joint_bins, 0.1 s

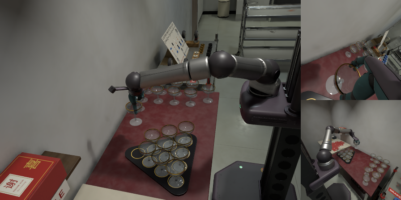R joints -52 65 -56 60 12 68 82, 658 176 248, 0 -1 -100, 41 -91 1, 73, tips 15 4 125, 25 93 126, 6 91 125, -10 42 56, -22 42 51. Torso joints 711. Base. Camera 242 1113 960, 28 -78 -56, -96 -27 -9

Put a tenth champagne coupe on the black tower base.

129 134 129 115 129 138 137 155 128 128 128 128 128 128 128 128 128 128 128 128 128 128 128 128 128 128 128
